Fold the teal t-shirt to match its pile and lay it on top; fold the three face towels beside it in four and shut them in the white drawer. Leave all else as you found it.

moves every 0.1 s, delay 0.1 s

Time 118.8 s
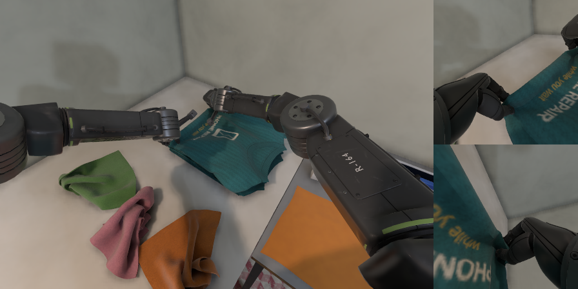C546 R499619419520584551433474569001t516527605i518543606m502540606r489538602l476574592e546562322 L467619373525594524569500428003t511473605i518457606m507458606r489459603l477460592e422547297 E488546

R497502501 L495502501501499500500
R496504502500500499500 L493503502
R495504502 L493503502
hold
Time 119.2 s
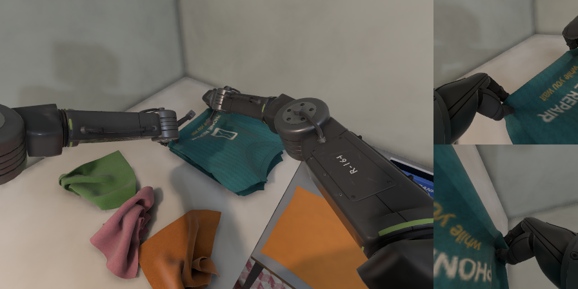C546 R498620420520584551433474569001t515527605i518543606m502540607r489538602l476574592e543563322 L465620374524594524570500428003t511473605i518457606m507458607r489459603l477460592e422548297 E488546

L497501501
hold
hold
hold
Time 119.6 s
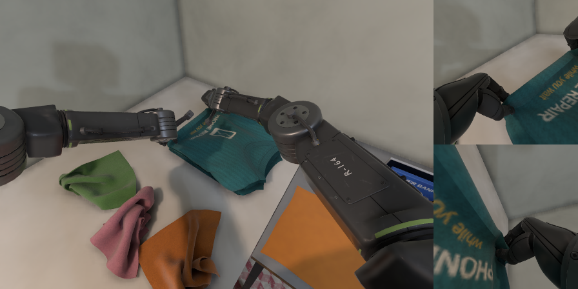C546 R498620420521584551433475569001t515527605i518543606m502540607r489538602l476574592e541565321 L464620374524594524570500429003t511473605i518457606m507458607r489459603l477460592e421548297 E488546

L500500499
hold
hold
R500499498
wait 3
Rt501531486i497480491m502490494r500501500 Lt505467485i498519491l499500500
R501501497t499518493i499493497m501501498r499509502 Lt503480492i499504498m497501498r500493501l497493502
Rt498495499i500514501m500519500r498522502 Lt502503499i500486501m497486500r498478501l497479502
R501501498t497480500i500528501m499530500r499527500l500501500 Lt501519500i500472501m498476500r499471499l500470500
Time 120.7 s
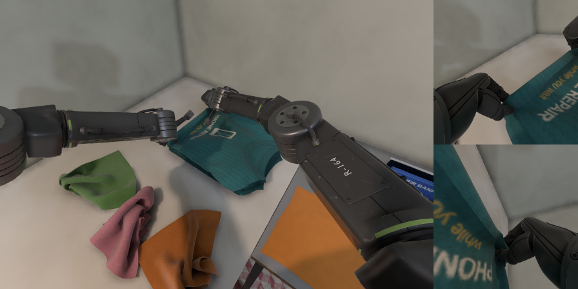C546 R498620420521584551433475569002t515527605i518543606m504542607r489541603l476574592e540564321 L464620374524594524570500429004t511473605i517457606m507457607r489458604l476458593e421548297 E488546

Rt498476500i499524499m500523498r501524498 Lt501524500i500477499m498475498r501480499l502475498
Rt499477499i499516498m501512498r502515498 Lt500523499i500483498m498484498r503492498
Rt500483498m501505498l501501500 Lt500510499i500493498m499492499r502495499l502495498
Rt501486499m500503500 Lt500501500i500497499l501498499
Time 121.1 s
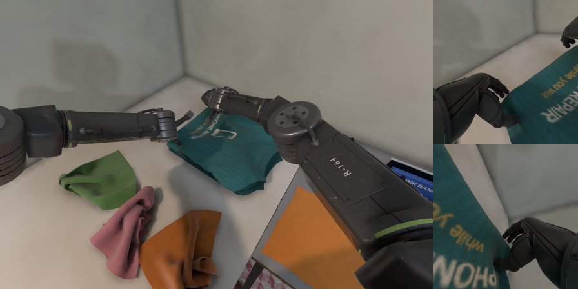C546 R498620420521584551433475569046t512511604i518569606m503569605r489570603l476575592e541565321 L464620374524594524570500429050t513493604i518430606m504430605r489432603l476428592e422548297 E488546

Lm500499500
L500498499t500497500
R501499497t503494500 Lt500498500
Rt503495500
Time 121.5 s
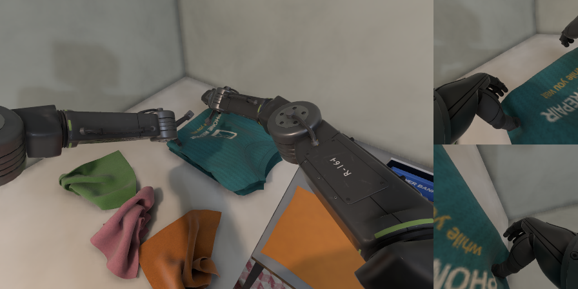C546 R498620420521584551433475569056t511503604i518572605m503572605r490572602l477575592e540565321 L464620374524594524570500429054t513494604i518428605m503428605r490428602l477426591e422548297 E488546

R502498497t503496500 L501498499
Rt503497500 L501497499
R501498496t503498500
R501498496t503499500 L500497499
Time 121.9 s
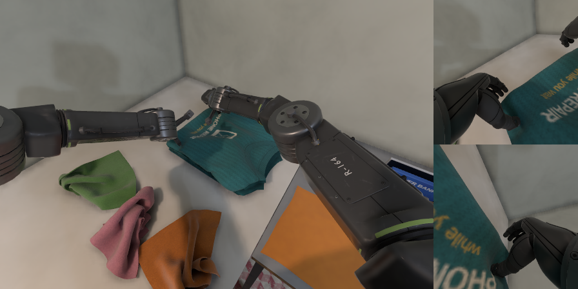C546 R498619420521584551433475569056t512503604i518572605m503572605r490572602l477575592e541564321 L464620374524594524570500429053t513493604i518428605m503428605r490428602l477426591e421548297 E488546

R501498497t503499500
R501498497t502500500 L500498499
Rt502500500 L500498499
Rt501501500
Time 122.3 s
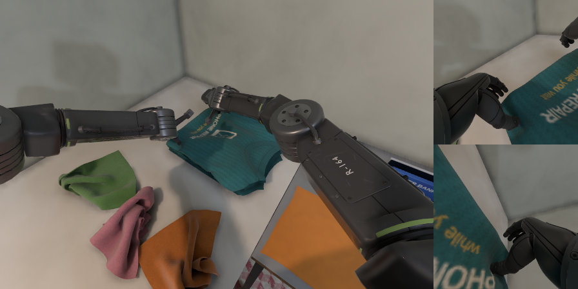C546 R498619420521584551433475569055t513504604i518572605m503572605r490572602l477575592e541564321 L464619374524594524570500429053t513493604i518428605m503428605r490428602l477426591e421547296 E488546

hold
Rt501501500
Rt501501500
Rt501502500
hold
Rt500502500
hold
R502499496
Rt500502500
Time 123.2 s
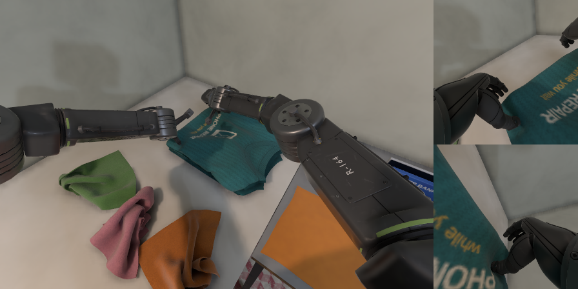C546 R498619420521584551433475569053t513506604i518572605m503572605r490572602l477575592e541564321 L464619374524594524570500429053t513493604i518428605m503428605r490428602l477426591e421547296 E488546

Rt500502501
hold
hold
hold
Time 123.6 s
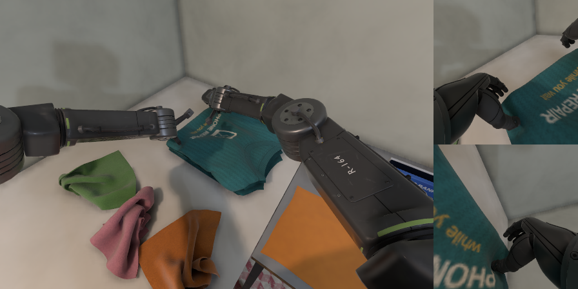C546 R498619420521584551433475569051t513508605i518572605m503572605r490572602l477575592e542563321 L464619374524594524570500429053t513493604i518428605m503428605r490428602l477426591e421547296 E488546

R500497497 L500498499
R500489495t500499500 L500491498
R500479493 L499481497
R501467490 L498470494
R503458489501500501500 L496464492499501500500e491478493
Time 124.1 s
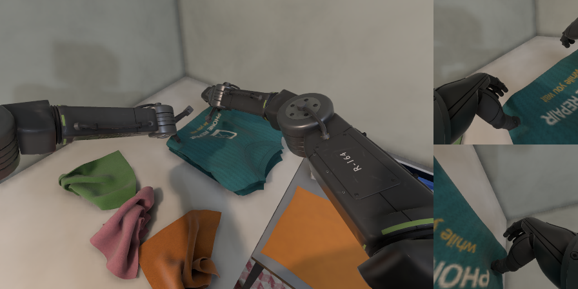C546 R498615419521584551433475569052t513507605i518572605m503572605r490572602l477575592e544561321 L464615374524594524570500429053t513493604i518428605m503428605r490428602l477426591e421546296 E488546

R506454488500501501500 L495463489
R510455488 L495467487499502500500
R514458487498501501500e525469497 L494471485499502501500
R518459486497501502500e526469496 L494474483498503502500
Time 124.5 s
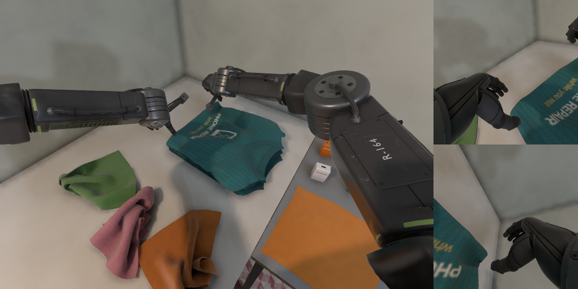C546 R500600416520584551433474570052t513507605i518572605m503572605r490572602l477575592e553551322 L462603370525594523569500428053t513493604i518427605m503428605r490428602l477426591e416538293 E488546

R522461483496502503500 L493476480497503503500
R525461481496503503500 L494476478497504503500
R529463478495503504500 L494477475497505503500
R532464477494504504500 L494479472496506504500
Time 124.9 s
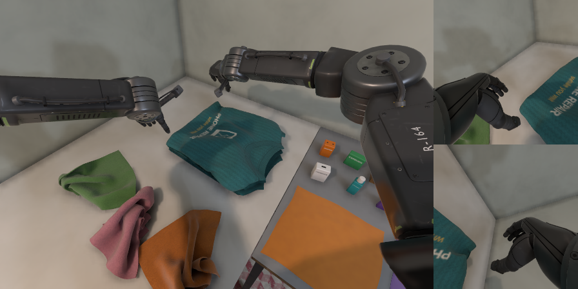C546 R507587411519586547436474572052t513507605i518572605m503572605r490572602l477575592e564540320 L460595364523595520566500425053t513493604i518427605m503428605r490428602l477426591e412532289 E488546

R536466474493504505500 L493481470496506505500e487483485
R540468472492505505500 L493483468496507505500e488482484
R544470470492505506500 L492485465495507506500
R547472469491505507500e544487475 L493487462495508506500
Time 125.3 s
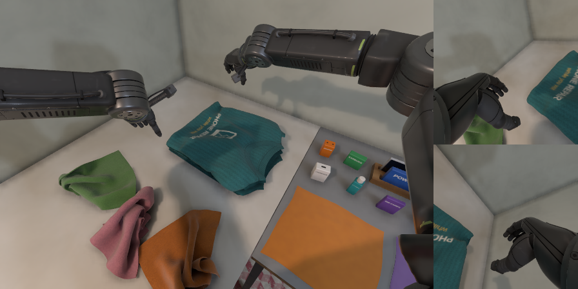C546 R519576402516590540441476577052t513507605i518572605m503572605r490572602l477575592e578533315 L458589354519597514560500420053t513493604i518427605m503428605r490428602l477426591e407527284 E488546

R550475466490506508500 L493490460494508507500e487485481
R552478465490507508500 L492492459495508507500e491479480
R547483469491506507500 L493495463495508507500e494481482
R538488475493505506500 L494497470496506506500e495486486
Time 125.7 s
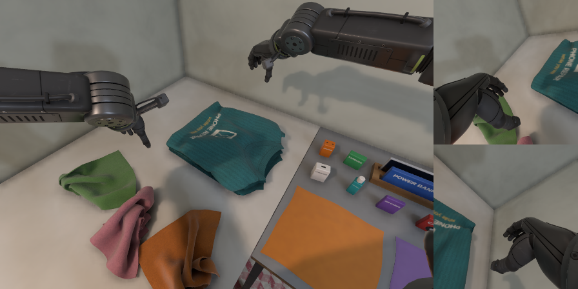C546 R536568391510595529449479583052t513507605i518572605m503572605r490572602l477575592e594530305 L455586341512599508553500415053t513493604i518427605m503428605r490428602l477426591e402521277 E488546

R524493484 L496499481497504504500
hold
hold
R500499499499500500500 L499500499
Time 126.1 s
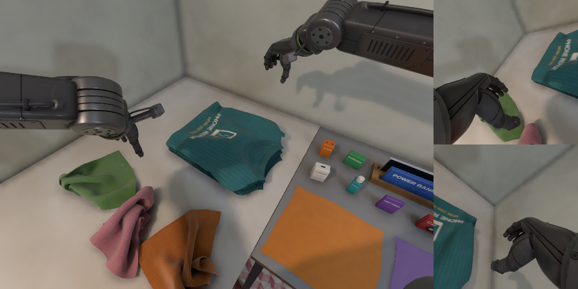C546 R543566386507597525452481586052t513507605i518572605m503572605r490572602l477575592e602530299 L453585335508600504549500413053t513493604i518427605m503428605r490428602l477426591e400517273 E488546

hold
hold
hold
R500500499499503500500t500502499i500495500m500495500r500495500l500496500
R501501500497507501500l500496500
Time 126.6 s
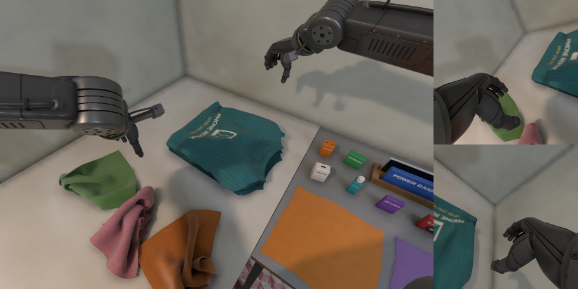C546 R544566386506597524452482586052t513507605i518572605m503572605r490572602l477575592e602530299 L453586335508600504548500413053t513493604i518427605m503428605r490428602l477426591e400517273 E488546

R502503500495511502500t500503500l500497500
R502506500493515502500t500504500i500498500l499499499
R503510500493517503500t500512499i500494499m500497499l499501498
R503513500493518503500t500502500i500499500m500499500l499503498
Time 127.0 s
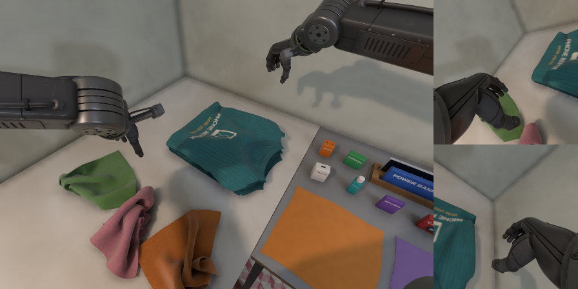C546 R544567386507598518462486591044t513510605i518567605m503567605r490567602l478567594e601530300 L453586335508600504548500413053t513493604i518427605m503428605r490428602l477426591e400517273 E488546

R503516500493518503500i500501500l500501499
R503519499494519503500l500501499
R504521499495519504500
R504523499496519504500
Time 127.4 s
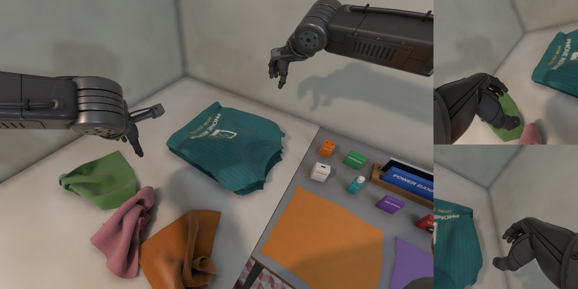C546 R546572386506599508483493598040t513513604i518566605m503566605r490567602l477569592e598530303 L453586335508600504548500413053t513493604i518427605m503428605r490428602l477426591e400517273 E488546

R504525499496519504500e491501507
R504527498497519503500e491503508
R504528498497519502500e491504508
R504529497498519502500
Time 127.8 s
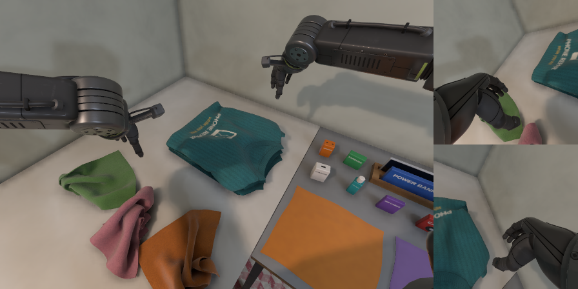C546 R547581386502600502506497600041t513512605i518566605m503566605r490567602l477569592e596531305 L453586335508600504548500413053t513493604i518427605m503428605r490428602l477426591e400517273 E488546

R504530497499519502500
R504532497499519501500
R504534497500519501500
R504536497500519500500
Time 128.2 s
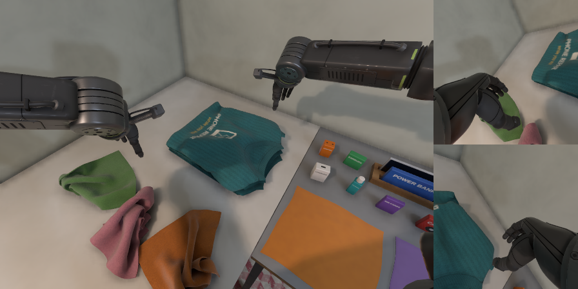C546 R548592385500600500528500596041t513512605i518566605m503566605r490567602l477569592e593534307 L453586335508600504549500413053t513493604i518427605m503428605r490428602l477426591e400517273 E488546

R504541497500520500500e485513512
R503545496500519500500e482515514
R503541496500516500500
R502533497500513500500
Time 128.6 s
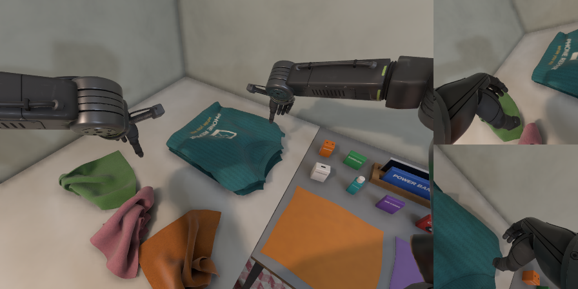C546 R550605385500600499549501587041t513512605i518566605m503566605r490567602l477569592e589538311 L453586335508600504548500413053t513493604i518427605m503428605r490428602l477426591e400517273 E488546

R502520498
R501510498
hold
hold
